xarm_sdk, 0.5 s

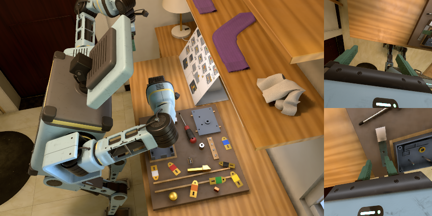R 405 65 91, 0 0 -100, 1 -100 0, 38. L 317 364 324, 0 0 -100, 0 -100 0, 110. Base. Camera 383 -764 1152, 2 63 -78, 99 -13 -7
right.set_servo_cartesian([404.6, 65.2, 91.1, 179.8, 0.1, 0.3])
right.set_gripper_position(292)
left.set_servo_cartesian([316.5, 364.4, 324.3, 180.0, 0.0, 0.0])
left.set_gripper_position(850)
base.move(0.0, 0.0, 0.0)

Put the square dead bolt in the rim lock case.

right.set_servo_cartesian([426.9, 54.7, 91.2, 179.8, 0.1, -0.6])
